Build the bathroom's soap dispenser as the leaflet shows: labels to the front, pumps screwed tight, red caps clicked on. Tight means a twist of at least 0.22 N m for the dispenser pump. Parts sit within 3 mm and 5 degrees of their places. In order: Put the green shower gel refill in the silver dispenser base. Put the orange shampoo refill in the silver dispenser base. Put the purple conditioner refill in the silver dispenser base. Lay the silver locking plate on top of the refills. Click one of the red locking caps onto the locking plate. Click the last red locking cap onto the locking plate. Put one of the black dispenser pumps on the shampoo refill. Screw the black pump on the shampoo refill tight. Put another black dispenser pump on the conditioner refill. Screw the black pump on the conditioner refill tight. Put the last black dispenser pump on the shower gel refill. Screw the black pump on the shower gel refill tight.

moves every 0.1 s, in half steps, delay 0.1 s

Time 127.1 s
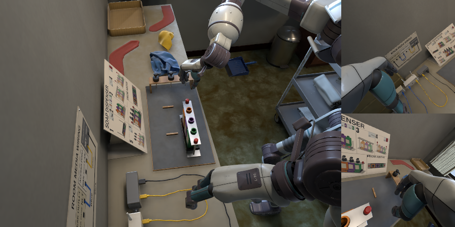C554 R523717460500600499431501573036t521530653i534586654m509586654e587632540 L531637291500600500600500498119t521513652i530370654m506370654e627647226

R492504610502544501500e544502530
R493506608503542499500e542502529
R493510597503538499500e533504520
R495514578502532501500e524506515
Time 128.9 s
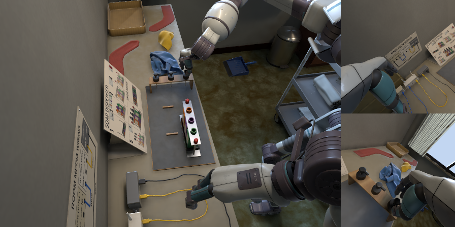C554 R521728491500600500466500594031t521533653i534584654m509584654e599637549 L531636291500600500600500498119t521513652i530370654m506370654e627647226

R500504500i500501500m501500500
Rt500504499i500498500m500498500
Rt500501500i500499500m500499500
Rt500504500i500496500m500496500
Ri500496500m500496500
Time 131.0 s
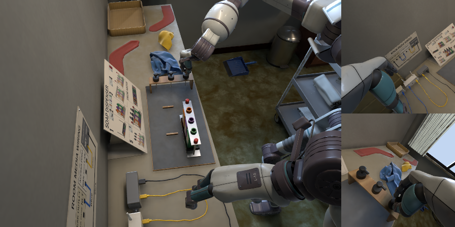C554 R521727491500600500466500594014t522540653i534574654m509574654e599637549 L531636291500600500600500498119t521513652i530370654m506370654e627647226

R501416498e515468511
R499400497500498500500t501509497e514464508
R500398496500492500500t501510497i499496499m499495498e518464510
R500410485500476500500t501511497m499494498e523472512
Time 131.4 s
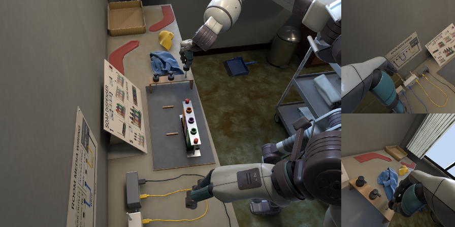C554 R521710490499600500465500594014t522540653i534574654m509575654e602631550 L531636291500600500600500498119t521513652i530370654m506370654e627647226

R500432474501458498500t501511497e527478514
R500458459501436498500i499495498e532488516
R500478448500420500500e544492523
R503488441497410501500e553498525
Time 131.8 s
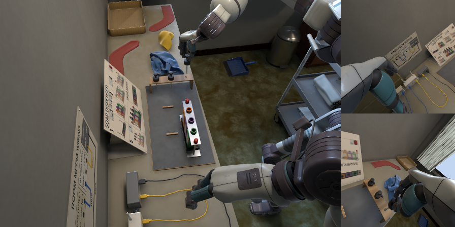C554 R521698484501600501436500577013t522541653i534574654m509574655e607626553 L531636291500600500600500498119t521513652i530370654m506370654e627647226

R502488438497406501500e556500526
R502488438497404501500e552502522
R502492438497404501500e541502515
R502492440496406500500e532502511
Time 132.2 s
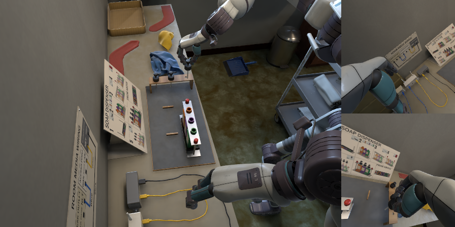C554 R521696470501600502401501514013t522541653i534574654m509574655e617626558 L531636291500600500600500498119t521513652i530370654m506370654e627647226

R500488439495406502500e521498507
R499490441495410502500
R499490445496414500500
R500492448496418498500
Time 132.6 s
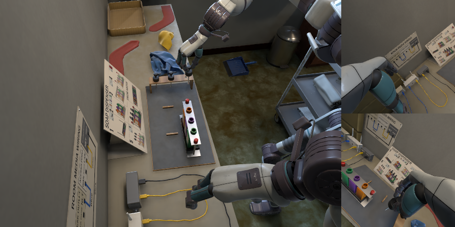C554 R522693458500600502412501452013t522541653i534574654m509574655e618625558 L531636291500600500600500498119t521513652i530370654m506370654e627647226

R498492449496420498500
R499494447496422500500e449492476
R499492447496420498500e440494472
R499492445496418498500e430502466
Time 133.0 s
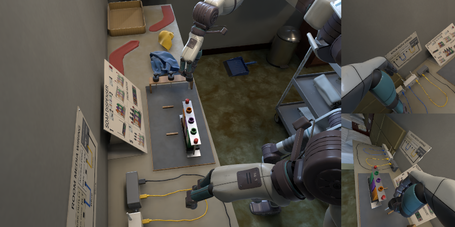C554 R522692448499600501451501413013t522541653i534574654m509574655e609624554 L531636291500600500600500498119t521513652i530370654m506370654e627647226

R499492441498412499500e417504456
R500492439499408497500
R499490436499406497500
R499492436499406497500e394510422
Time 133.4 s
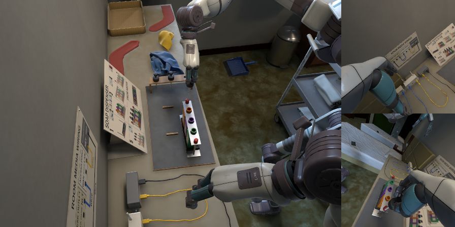C554 R522690436499600500512500401013t522541653i534574654m509574655e591625543 L531636291500600499600500498119t521513652i530370654m506370654e627647226

R501494437501408498500e392506411
R499498441501412498500e398504407
R501514451502430496500e419510420
R501526466501450498500e443512439
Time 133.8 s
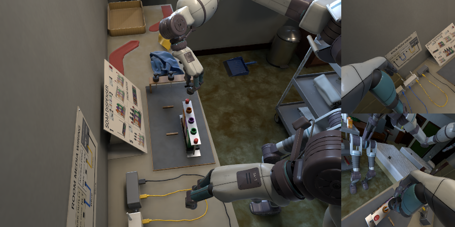C554 R522689425499600499565500424013t522541653i534574654m509574655e572627527 L531637290500600500600500498119t521513652i530370654m506370654e627647226

R501530483503472499500
R501526494
hold
R502506501500500500500t499507498i500497499m500496498
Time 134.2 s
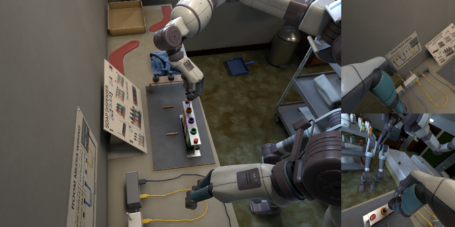C554 R522695422500600500574500433013t522541653i534574654m509574655e568629522 L531636291500600500600500498119t521513652i530370654m506370654e627647226

hold
hold
hold
R498502499
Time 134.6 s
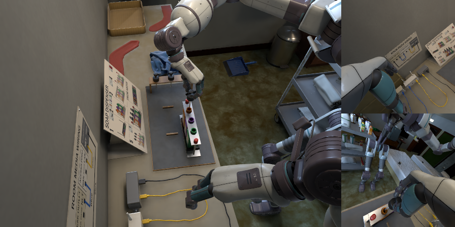C554 R522695422500600500574500433013t521540653i534574654m509575654e568629522 L531636290500600500600500498119t521513652i530370654m506370654e627647226

R496506498
R496518498
R498534499
R498552499t501508498m500495498e497522497
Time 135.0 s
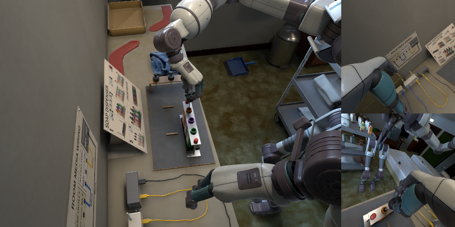C554 R521698422500600500574500433013t521540653i534574654m509575654e568631522 L531636291500600500600500498119t521513652i530370654m506370654e627647226

R498564499e497526497
R500566500t501509498e499528497
R502560501m499494498e499526497
R500544500i499496499e501518498
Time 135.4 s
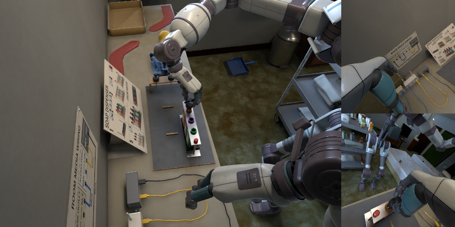C554 R521711422500600500574500433013t522541653i534574654m509574654e567636521 L531636291500600500600500498119t521513652i530370654m506370654e627647226

R500530500t500510497e500512500
R500514500m500494497e502506501
R502512501e502506501
Rt501510497e502502501
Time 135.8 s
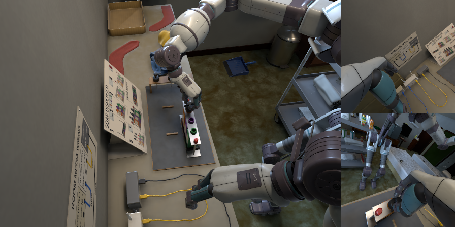C554 R521715422500600500574500433013t522541653i534574654m509574654e567638520 L531636291500600500600500498119t521513652i530370654m506370654e627647226

hold
hold
hold
hold
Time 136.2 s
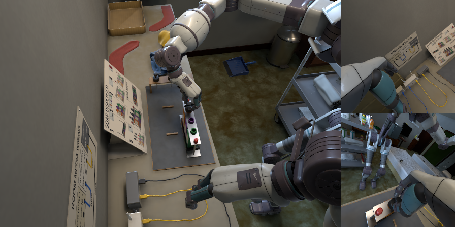C554 R521716422500600500574500433013t522541653i534574654m509574654e567638520 L531636291500600500600500498119t521513652i530370654m506370654e627647226

R500504500
R500506500
R500508500
R498506499
hold
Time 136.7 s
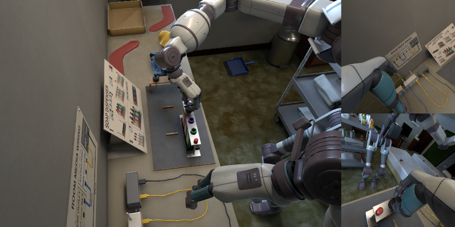C554 R521717422500600500574500433013t522541653i534574654m509574654e567639520 L531636291500600500600500498119t521513652i530370654m506370654e627647226

R500502500
Rt499508498m500495498
Rt499507498i499497499
Rt499508498
hold
R498504499t500509498i499496499
Rt500510497
R500504500t500511497m499494498
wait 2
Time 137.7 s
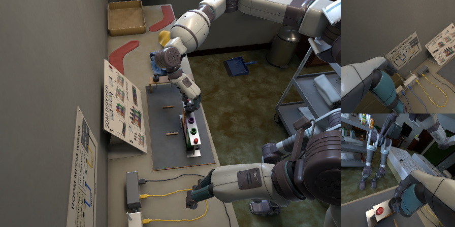C554 R521717422500600500574500433013t522541653i533574654m509574654e567639520 L531636291500600500600500498119t521513652i530370654m506370654e627647226

hold
R498504499498522499500
R498504499500546500500e528496536
R499504502500568500500
R501504503500582500500e555486560
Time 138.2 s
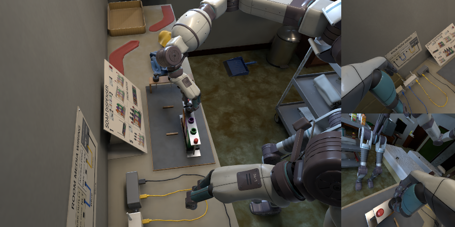C554 R521717422500600500559500420013t522541653i533574654m508574654e572639526 L531636291500600500600500498119t521513652i530370654m506370654e627647226

R502504501497590501500
R502504501497590501500e557474555
R502504501497578501500
R500502500497560501500
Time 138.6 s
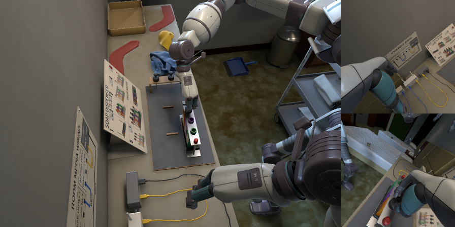C554 R521717422500600501510501401013t521541653i533574654m508574654e580635535 L531636291500600500600500498119t521513652i530370654m506370654e627647226

R500504500497536501500
hold
hold
hold
